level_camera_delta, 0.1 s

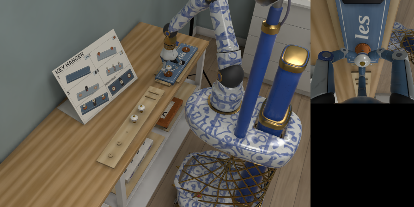R 81 1210 1449, -1 100 1, 54 1 -84, 31, tips 0 -23 132, 21 12 132, -20 11 132. Base. Camera 1265, 1 71 70, 100 -1 0

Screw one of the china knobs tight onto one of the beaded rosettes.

R500505500500500500486t500504497i492496496m506496497 B500500500
